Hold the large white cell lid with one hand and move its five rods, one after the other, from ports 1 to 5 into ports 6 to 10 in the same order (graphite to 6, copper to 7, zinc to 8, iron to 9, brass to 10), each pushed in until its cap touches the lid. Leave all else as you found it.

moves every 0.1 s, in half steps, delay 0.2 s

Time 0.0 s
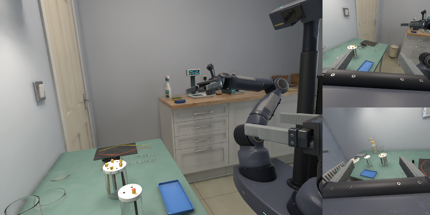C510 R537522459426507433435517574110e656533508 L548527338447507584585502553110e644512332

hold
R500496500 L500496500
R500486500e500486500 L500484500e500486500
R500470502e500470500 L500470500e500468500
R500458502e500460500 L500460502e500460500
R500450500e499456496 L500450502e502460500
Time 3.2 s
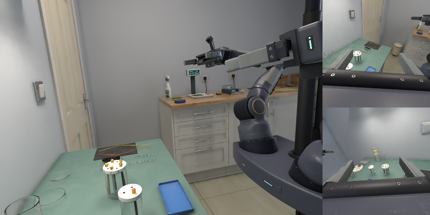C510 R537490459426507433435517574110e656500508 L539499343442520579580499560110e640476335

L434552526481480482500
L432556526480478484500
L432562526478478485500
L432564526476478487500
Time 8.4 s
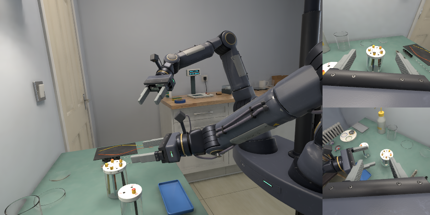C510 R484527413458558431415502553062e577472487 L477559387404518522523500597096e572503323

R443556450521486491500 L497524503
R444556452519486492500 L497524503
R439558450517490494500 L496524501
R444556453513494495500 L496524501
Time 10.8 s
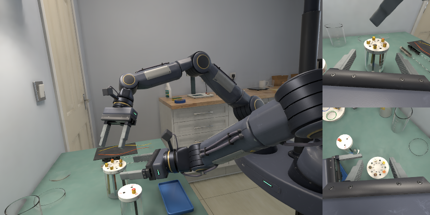C510 R456555390478579442407500536062e540495456 L466572389404517522523500597096e561516324

R500508502500496500500 L454508513
R502506500500496500500 L469504509
R502502500 L486500503
hold
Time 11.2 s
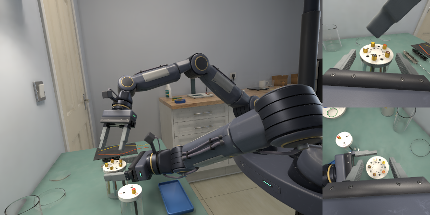C510 R456558390481579441405500531062e538497456 L453574393404518522523500597096e554523330

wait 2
R502498501500500500460 L502498501500500500460
R502498501500500500460 L502498501500500500460
R502498501500500500460 L502498501500500500460
R502498500500500500460
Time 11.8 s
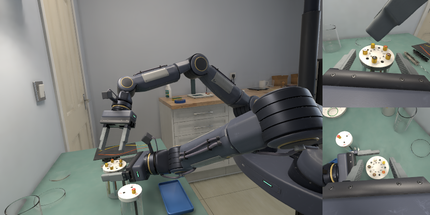C510 R456558390481579441405500531062e538497456 L452574393404518522523500597096e553523330

R502498500500500500472
hold
hold
hold
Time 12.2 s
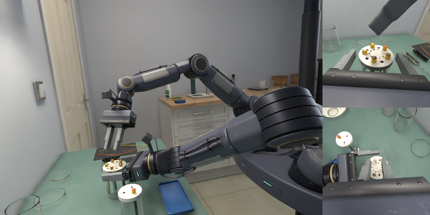C510 R455558390481579441405501531022e538497456 L452574393404518522523500597096e553523330

L500498500499500502460
L500498500499500502460
L502500500500500500490
L502500501500500500490
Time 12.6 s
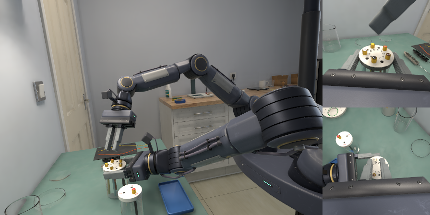C510 R455558390481579441405501531018e538497456 L452574393404517522523500597074e553523330

L502500501500500500490e497496507
hold
R504502501
R514512497
R525524492500500502500
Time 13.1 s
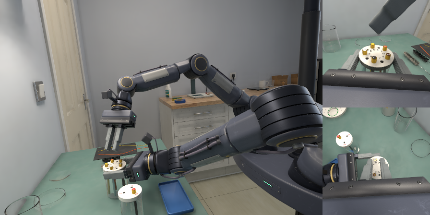C510 R455558390481579441405501531018e538497456 L452574393404517522523500597074e553522331

R529532491
R527536492
R518530496 L502506500
R506522501 L502510500
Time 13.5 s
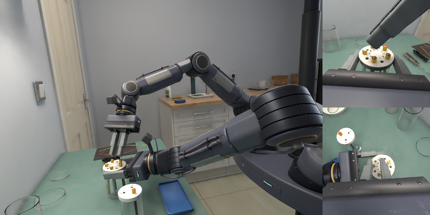C510 R460564389481579442405500531018e539495456 L452574393404517522523500597074e553522331

R500514502 L502512501
R500510500
hold
R502500501
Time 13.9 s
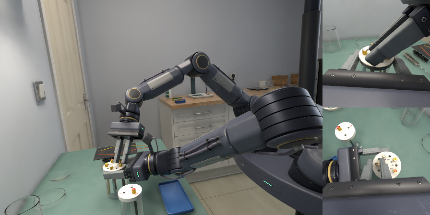C510 R462569388481579442405500531018e539495456 L452574393404516522523500597074e553523330

hold
hold
R500498502500500500482
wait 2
R500498500
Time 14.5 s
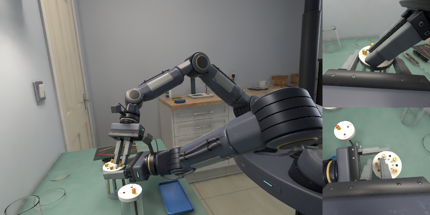C510 R462569388481579442405500531018e539496456 L452574393404516522523500597074e553523330

hold
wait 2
R502494500
R502488500
R502474500
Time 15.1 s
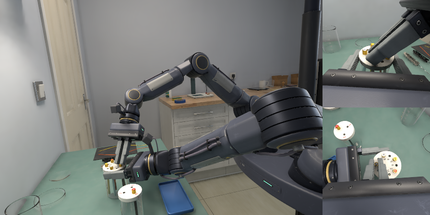C510 R461569388481579442405500531009e538496456 L452574393404516522523500597074e553523330

R502460501
R502450501
R502446500
R502442500
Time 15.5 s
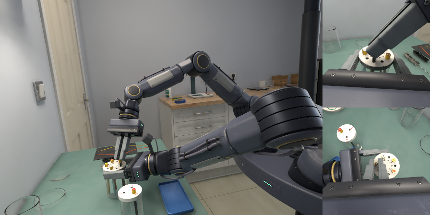C510 R461563388481579442405500531009e540494456 L452574393404516522523500597074e553523330

R502438501
R502438501
R501450504
R500456502500506500500
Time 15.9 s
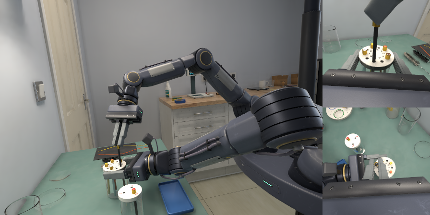C510 R462550388481579441405500531009e543491456 L452574393404516522523500597074e553523330

R499464502500512500500
R489476507500512500500
R476488514500512500500
R465496518500514500500
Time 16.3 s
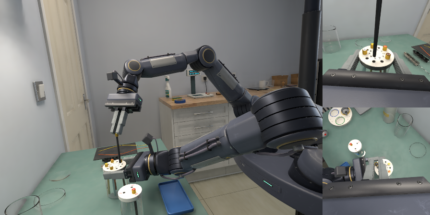C510 R461543389477579443407500536009e545489456 L452574393404516522523500597074e553523330

R461500519500514500500
R463502519500514500500
R471504515500514500500
R484506510
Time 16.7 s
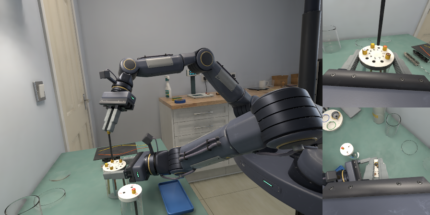C510 R453542392472579445411500546009e543492454 L452574393404516522523500597074e553523330

R497510503
R502508501
R502504500
hold
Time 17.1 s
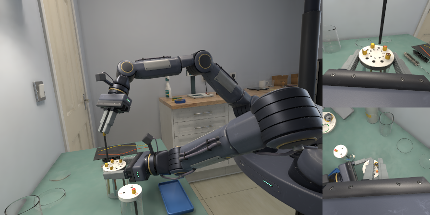C510 R450544394469579447413500550009e541494454 L452574393404516522523500597074e553523330

hold
R502498501
hold
R502500501
R504506499
R504510499
R502508501
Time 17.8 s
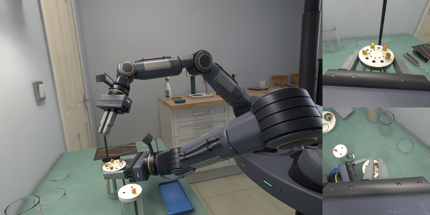C510 R450545394470579447413500550009e541494454 L452574393404516522523500597074e553523330

R499506502
R500506502
R502506500
hold
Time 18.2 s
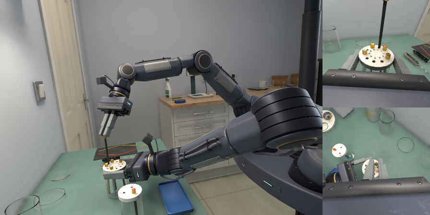C510 R450547394469579447413500550009e541494454 L452574393404516522523500597074e553523330

R502500501
hold
hold
R500510500502500500500
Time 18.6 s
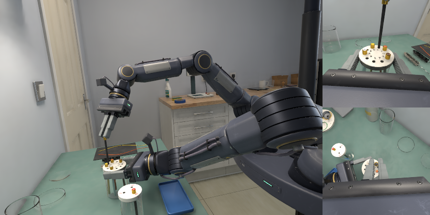C510 R450548394470579447413500550009e541494454 L452574393404516522523500597074e553523330

R500522498
R500532498502502500500
R502536501
R502530501500500500500
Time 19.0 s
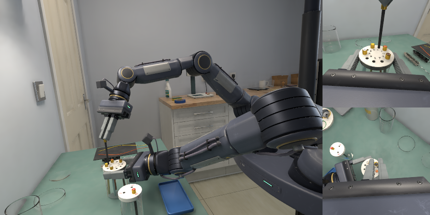C510 R450550394470580448413500550009e540495453 L452574393404516522523500597074e553523330

R502520501
R502516501
R502518501
R500518500
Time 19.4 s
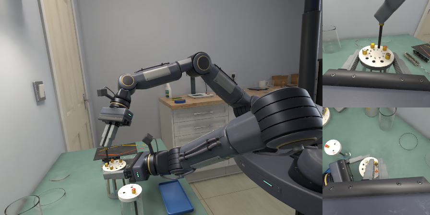C510 R450556394469579448413500550009e540495453 L452574393404516522523500597074e553523330

R500516500
R502530501
R502546501
R502552500
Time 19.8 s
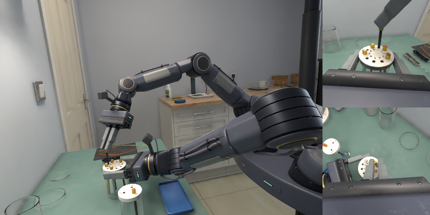C510 R450559394469579447413500550009e539496454 L452574393404516522523500597074e553523331

R502548500
R502538501
R502528501
R502514501
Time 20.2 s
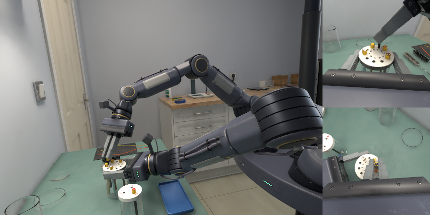C510 R450567394469579447413500550009e537498454 L452574393404516522522500597074e553523331

R502502501
hold
hold
R502506500501500498510
R502506500501500498509
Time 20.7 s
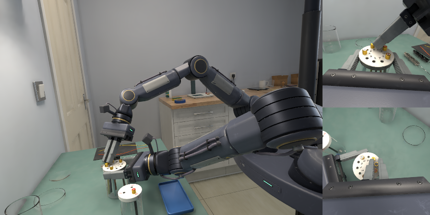C510 R450569394469579448413500550009e537499454 L452574393404516522522500597074e553523331

hold
R502506500500500500500
hold
hold
hold
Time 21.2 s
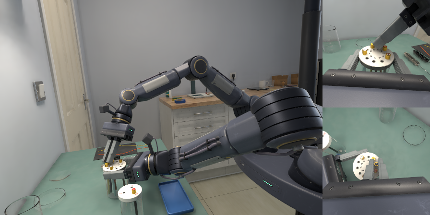C510 R450569394469579448414500550009e537499453 L452574393404516522522500597074e553523331

hold
R502494500
R502480500
R502472501500496500500
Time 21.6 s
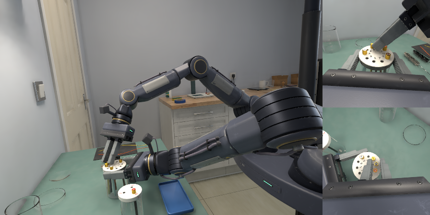C510 R450570394470580448414500550018e537499453 L452574393404516522522500597074e553523331

R508476508499490502500
R511486512499488502500
R513496511498488500500
R510506508498490500500
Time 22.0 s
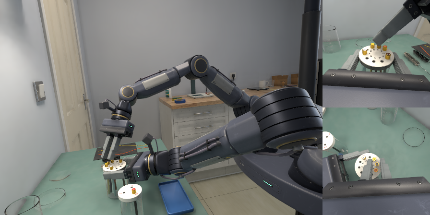C510 R450566394471579447412500547018e537498455 L452574393404516522522500597074e553523331

R506514507
R502514501500498500500
R502512500
hold
